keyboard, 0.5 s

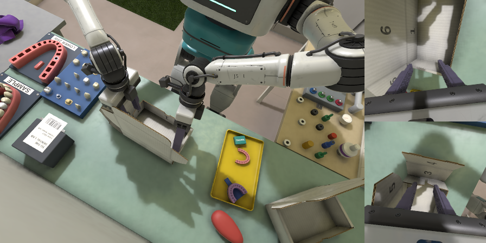R -117 649 313, 11 99 -7, 46 1 89, 48. L 49 643 219, -11 92 -37, 28 39 88, 74. Camera 1541, 8 91 40, 100 -9 0

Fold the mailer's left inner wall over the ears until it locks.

L> d3 r21 w3 i17 l5 x74
